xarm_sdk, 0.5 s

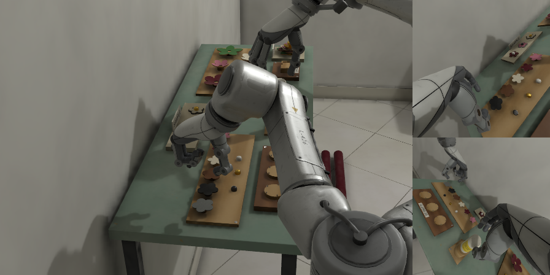R 496 -197 153, 1 0 -100, 92 38 0, 47, tips 14 20 134, 25 82 135, 6 83 135, -11 85 131. L 633 98 80, -4 -8 -100, -94 35 1, 29, tips 14 -18 122, 17 -79 123, 7 -47 81, -11 -44 72. Camera 488 929 645, 14 -85 -51, -99 -13 -5
right.set_servo_cartesian([496.4, -197.1, 153.2, 179.8, 0.3, 112.5])
right.set_gripper_position(386)
right.move_thumb(13.5, 19.6, 133.6)
right.move_index(24.7, 82.4, 135.0)
right.move_middle(6.4, 83.3, 135.1)
right.move_ring(-11.2, 84.6, 131.4)
left.set_servo_cartesian([633.1, 97.8, 80.5, 179.4, -4.9, -110.2])
left.set_gripper_position(237)
left.move_thumb(14.3, -18.1, 122.3)
left.move_index(16.7, -79.5, 123.1)
left.move_middle(6.6, -47.0, 80.6)
left.move_ring(-11.1, -43.8, 71.5)

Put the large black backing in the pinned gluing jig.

right.set_servo_cartesian([496.7, -196.7, 153.1, 179.8, 0.1, 112.8])
right.set_gripper_position(411)
right.move_thumb(12.7, 17.6, 134.3)
right.move_index(24.7, 83.8, 135.8)
right.move_middle(6.4, 83.4, 134.9)
right.move_ring(-11.3, 84.3, 131.3)
left.set_servo_cartesian([632.8, 88.6, 41.2, 179.8, -6.2, -115.3])
left.set_gripper_position(115)
left.move_thumb(15.1, -26.7, 121.1)
left.move_index(17.9, -73.0, 121.1)
left.move_middle(6.6, -47.0, 78.6)
left.move_ring(-11.1, -43.8, 70.0)
